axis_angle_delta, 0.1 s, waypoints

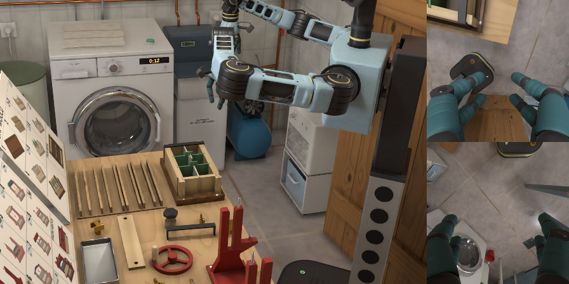R 538 -207 228, 0 0 -100, 0 100 0, 112, tips 19 -66 131, 19 66 131, -19 66 131, -19 -66 131. L 459 71 171, -1 -1 -100, 76 -65 0, 36, tips 19 26 131, 19 -26 131, -19 -26 131, -19 26 131. Base. Camera -124 1686 955, 31 -82 -48, -93 -37 4

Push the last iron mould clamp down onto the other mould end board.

right position: 0.1 0.1 0.0; rotation: -0.60 -0.80 0.04 0.1
left position: -1.3 5.9 0.0; gripper: 3.7; thumb: 0.0 0.0 0.0; index: 0.0 -0.1 0.0; middle: 0.0 0.0 0.0; ring: 0.0 0.0 0.0
base: 0.0 -0.1 0.0
